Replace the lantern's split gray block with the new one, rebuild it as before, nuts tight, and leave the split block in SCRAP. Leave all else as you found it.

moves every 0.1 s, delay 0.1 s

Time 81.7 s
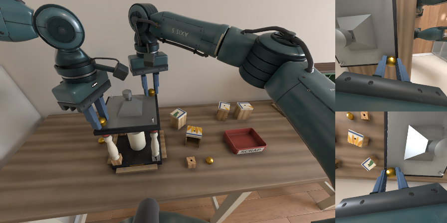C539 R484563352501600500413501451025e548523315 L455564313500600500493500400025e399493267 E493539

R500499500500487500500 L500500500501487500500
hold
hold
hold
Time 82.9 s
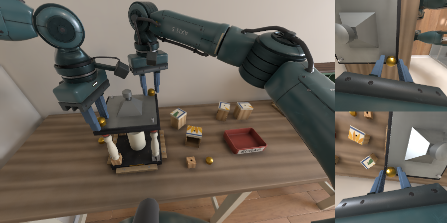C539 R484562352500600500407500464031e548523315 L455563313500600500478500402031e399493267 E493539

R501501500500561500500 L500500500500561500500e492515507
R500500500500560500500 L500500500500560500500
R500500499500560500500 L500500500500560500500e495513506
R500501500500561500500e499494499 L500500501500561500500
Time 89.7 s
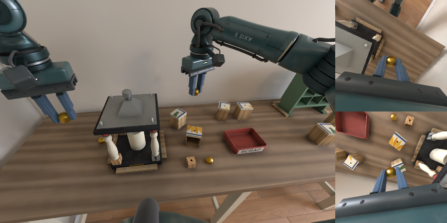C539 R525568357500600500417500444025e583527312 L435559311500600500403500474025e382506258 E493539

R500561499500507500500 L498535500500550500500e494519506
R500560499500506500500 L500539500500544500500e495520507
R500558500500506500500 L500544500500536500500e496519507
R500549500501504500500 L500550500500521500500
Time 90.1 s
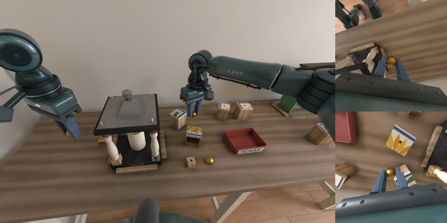C539 R525592357500600500412500452025e585539312 L434572311500600500408500538025e379515260 E493539

R500536500501502500500 L500554500500507500500
R500522500 L500555500500501500500
R499511500 L500553500e503517512
R500506500 L500544500
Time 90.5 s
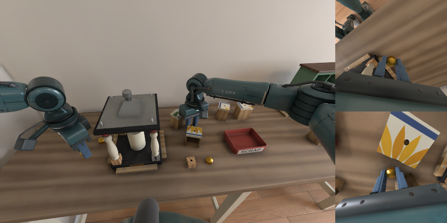C539 R525611357500600500410500456025e585547312 L434597311500600499421500561025e378524265 E493539

R500505500 L500532500
L500519500
L500511500
L500507501
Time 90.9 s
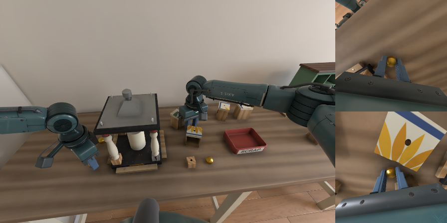C539 R525613357500600500410501456025e585547312 L434612311500600500421500561025e379529268 E493539

L500506500
hold
R500503500
hold
hold
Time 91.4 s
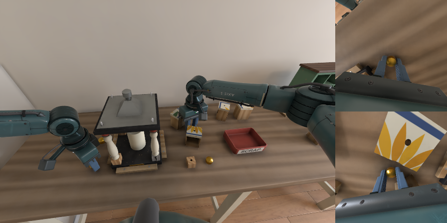C539 R525613357500600500410501456025e585547312 L434614311500600500421500561025e379530269 E493539

R500501500500500500515 L500501500500500500515
R500499500 L500499501
R500495500 L499491502
R500491500 L498479504501499501500
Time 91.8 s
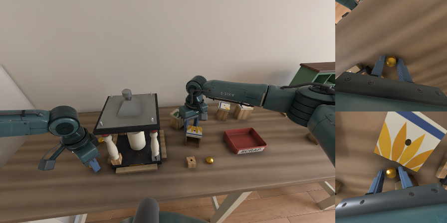C539 R525612357501600500410501456040e585547312 L434613311500600500421500561038e379529268 E493539

R500484500 L497464507502499500500
R500476500 L497451513503499499500e497481489
R500463500500502500500 L499448525509500496500e497482488
R500451500500504500500 L502451537516501493500e496488488
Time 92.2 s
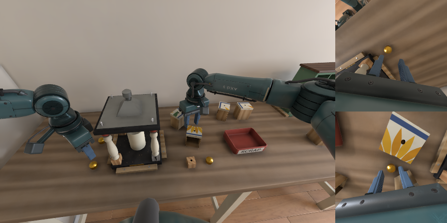C539 R525604357500600500410501457040e585545312 L433597315501600504420498560040e378525265 E493539

R500445500500504500500 L504460549523502491500e495496489
R500444500500504500500 L504466557528504490500e495502492
R499444498499504500500 L502468561531505490500e494505492
R497445492499505500500 L500467561533506490500
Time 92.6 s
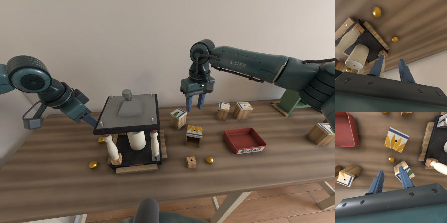C539 R525581357500600501407500462040e585535312 L434580337514591538422487561040e376522261 E493539

R493453479500505500500 L498464559535508492500
R490463467500505500500 L497459556538509494500
R487477456500505500500 L495453549542512497500
R484490450500505500500 L495451540544515500500
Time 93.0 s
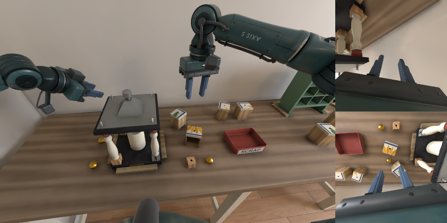C539 R522562346500600501405500470040e585525310 L432563362529558576426463557040e374526259 E493539

R484498449499505500500e504492496 L497454525544518503500
R485500453499504500500 L500460509543521506500
R489501465 L503471491541524509500
R493501478499502500500 L507484476538526512500
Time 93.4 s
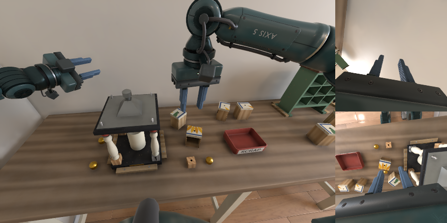C539 R515560325500600501403500475040e587522308 L431544370551507586444427539040e372532256 E493539

R496501490 L510502463534528515500
L512518452530531516500
L510529446524531516500
L507537445518529515500
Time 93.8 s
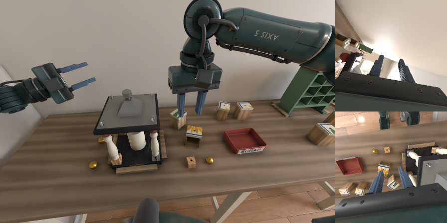C539 R514561321500600500403500477040e587521309 L436547353583488554476404515040e371534254 E493539

L505541447513527513500
L504541452509524511500
L505532466506517507500
L507520481503510504500
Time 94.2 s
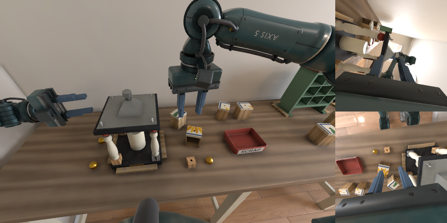C539 R514561321500600500403500477040e587521309 L438563332598498519498400502040e370537253 E493539

L506510492501505502500
hold
hold
L500500500
L502500500
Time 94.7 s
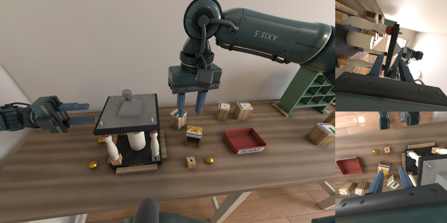C539 R514561321500600500403500477040e587521309 L439567329599500513500400500040e371539254 E493539

L509501501e502496504
L518501502500500500490
L528501504
L534501504
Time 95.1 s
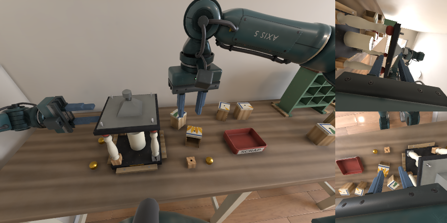C539 R514561321500600500403500477040e587521309 L443568329599500513500400500039e371538256 E493539

L531500503
L523500502
L512500501
hold
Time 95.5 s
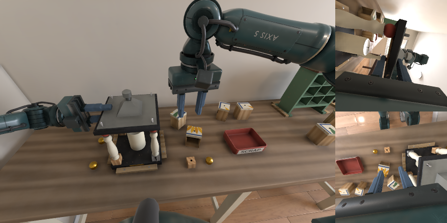C539 R514561321500600500403500477040e587521309 L457568331599500513500400500030e374538261 E493539

L500500500
L500500500500500500482
hold
hold
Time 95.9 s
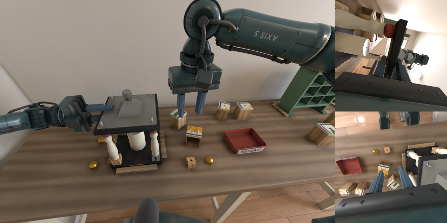C539 R514561321500600500403500477040e587521309 L457568331599500513500400500022e374539261 E493539

hold
L500499500500500500484
L500492500
L500483500
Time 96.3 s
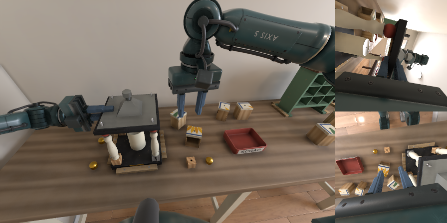C539 R514561321500600500403500477040e587521309 L457567331599500513500400500016e374538261 E493539

L500475500500500500500
R500498500 L498471500e499485495
R498492499 L488473499e497487491
R492486499 L477478497
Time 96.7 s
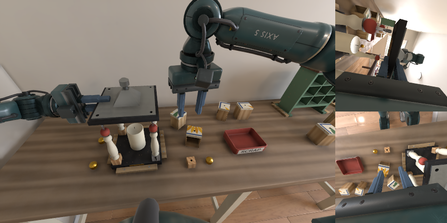C539 R514561321500600500403500477040e587521309 L456559331599501513501400500016e373534259 E493539

R472487497501499500500 L465488496
R454494494 L457496496
R445501493 L454499495
R448507493 L457499495500500499506
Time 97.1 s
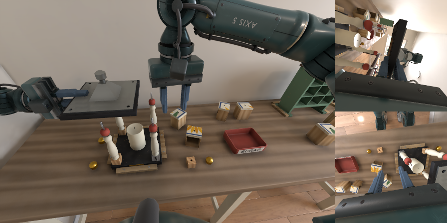C539 R500556320500600500403501476040e576518311 L440553329599501513501400500016e370533252 E493539

R467514495e472499504 L468499496
R487517499e491503502 L479500498
R499511501e500506502 L491499499
R501505500e502504501
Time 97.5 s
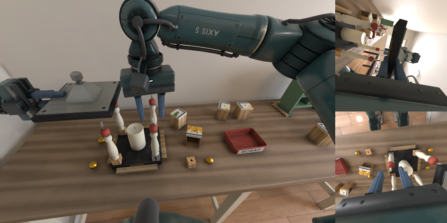C539 R488562318501600501403501476040e563517314 L428553328599501513501400500016e369534248 E493539

L500499500
hold
R500500500500500500497
R500505500
R500511500
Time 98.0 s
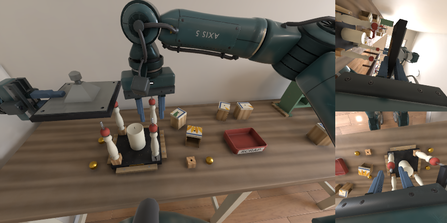C539 R488562318500600501403500476040e563518314 L427553328599501513501400500016e369534248 E493539

R500518499500500501500
R500522499
R500520500
R500514500
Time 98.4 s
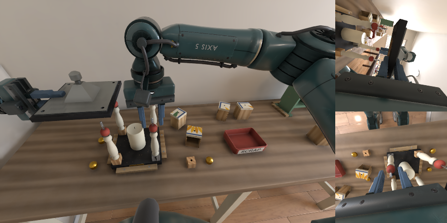C539 R488569318499600500403500476037e564522315 L427553328599501513501400500016e369534248 E493539

R500507499
hold
hold
R500500500499500500482
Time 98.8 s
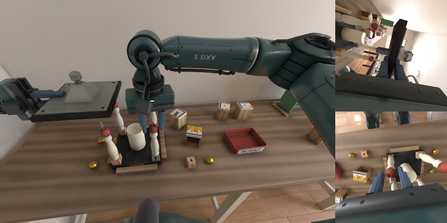C539 R488573318499600500403500476037e564524315 L428553328599501513501400500016e369534248 E493539

hold
R500500500500500500500
hold
hold
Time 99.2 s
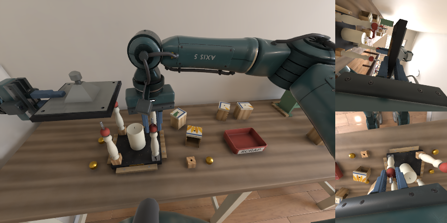C539 R488573318499600500403499476024e564524315 L428553328599501513501400500016e369534248 E493539

R500500500500500500493
R500500500500500500504
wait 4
R500493500
R500485500
R500478500
R500475500
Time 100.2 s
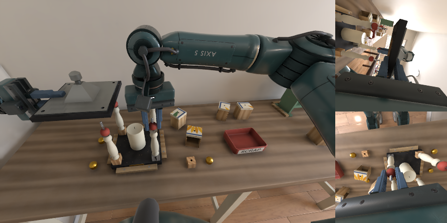C539 R488570318499600500403499476023e564523315 L428553328599501513501400500016e369534248 E493539

R500473500
R501473498
R502474489
R504477477
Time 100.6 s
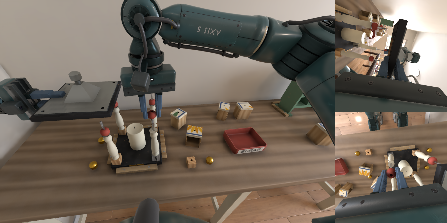C539 R488560318499600500403499476023e563518314 L428553328599501513501400500016e369534248 E493539

R506491462e506487495
R507509454
R505531463
R503547478 L500500500
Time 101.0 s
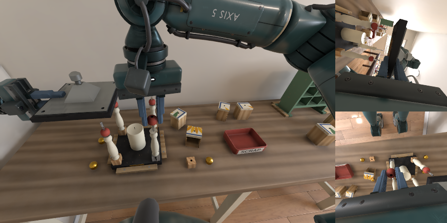C539 R491555303499600501403500476023e565513312 L428553328599501513501400500016e369534248 E493539

R502556490
R501557496e500526507
R500558499e499525506
R500557500e498529506
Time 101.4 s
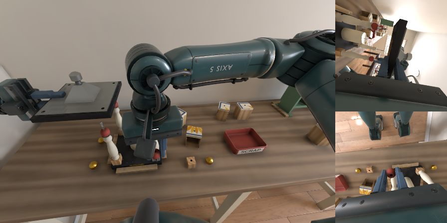C539 R492577297500600500403500476023e565523315 L428553328599501513501400500016e369534248 E493539

R500557500e496530505
R500554499
R500544499
R500533500
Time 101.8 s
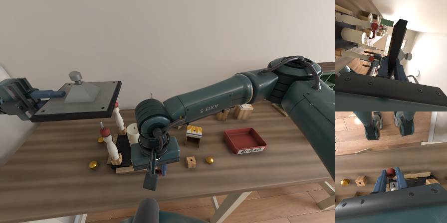C539 R492602297500600500403500476023e564535317 L428553328599501513501400500016e369534248 E493539

R499520500
R499511500
R500507500
R501506501
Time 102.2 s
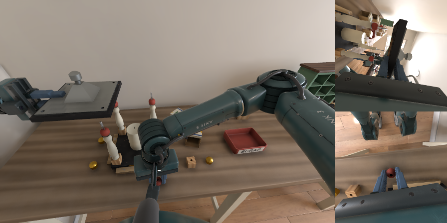C539 R491612297499600500403499476023e563541317 L428553328599501513501400500016e369534248 E493539

hold
R500501500
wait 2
R500500500500500500516
R500499500
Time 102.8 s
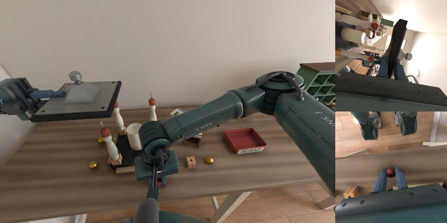C539 R492613297499600500403499476023e563542317 L427553328599501513501400500016e369534248 E493539

R500496500
R500492500
R500485500
R500476500
